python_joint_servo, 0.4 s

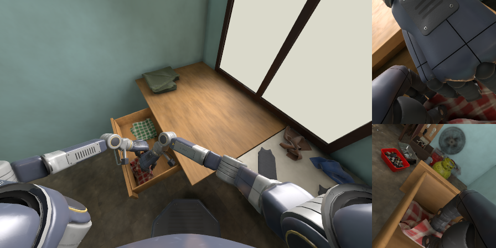R joints -18 40 -52 52 -106 65 103, 331 202 712, -7 12 -99, -50 86 14, 0, tips 17 37 124, 22 53 126, 8 52 126, -13 47 122, -27 49 109. L joints 68 71 -123 88 93 -34 -46, 414 253 711, -7 12 -99, -50 86 13, 0, tips 24 -44 122, 24 -57 127, 5 -44 121, -11 -43 56, -22 -42 51. Torso joints 553. Base. Head 0 52. Camera 108 2 1407, 62 0 -79, 0 -100 0
right.servo_j([-0.311, 0.689, -0.903, 0.914, -1.843, 1.128, 1.797])
right.gripper.move(0.000)
right.move_thumb(0.017, 0.037, 0.124)
right.move_index(0.022, 0.053, 0.126)
right.move_middle(0.008, 0.052, 0.126)
right.move_ring(-0.013, 0.047, 0.122)
right.move_little(-0.027, 0.049, 0.109)
left.servo_j([1.191, 1.236, -2.149, 1.532, 1.620, -0.596, -0.797])
left.gripper.move(0.000)
left.move_thumb(0.024, -0.044, 0.122)
left.move_index(0.024, -0.057, 0.127)
left.move_middle(0.005, -0.044, 0.121)
left.move_ring(-0.011, -0.043, 0.056)
left.move_little(-0.022, -0.042, 0.051)
torso.move(0.553)
base.move(0.000, 0.000, 0.000)
head.move(0.001, 0.906)

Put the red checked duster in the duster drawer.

right.servo_j([-0.271, 0.667, -0.898, 0.851, -1.822, 1.129, 1.687])
right.move_thumb(0.020, 0.075, 0.104)
right.move_index(0.019, 0.028, 0.114)
right.move_middle(0.005, 0.040, 0.120)
right.move_ring(-0.012, 0.047, 0.121)
right.move_little(-0.028, 0.049, 0.109)
left.servo_j([1.099, 1.167, -2.148, 1.450, 1.569, -0.559, -0.748])
left.move_thumb(0.021, -0.073, 0.106)
left.move_index(0.019, -0.033, 0.116)
left.move_middle(0.005, -0.036, 0.116)
left.move_little(-0.021, -0.041, 0.052)
